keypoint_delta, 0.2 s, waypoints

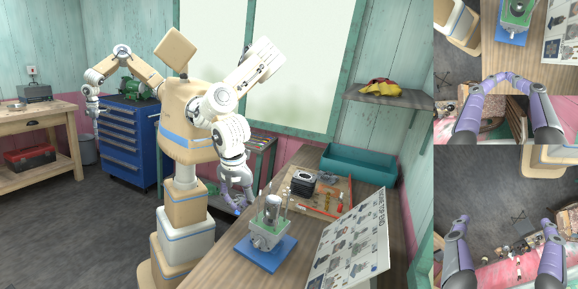R -642 476 1308, 0 100 0, 46 0 -89, 126, tips 0 -74 146, 0 74 147. L 78 397 571, 16 96 21, 89 -5 -46, 0, tips 0 8 146, 0 -7 147. Base. Camera 1519, 2 36 93, 100 -6 0

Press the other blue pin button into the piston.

R500500500i500500500 L503501503507499500503498510t500488494i500517491
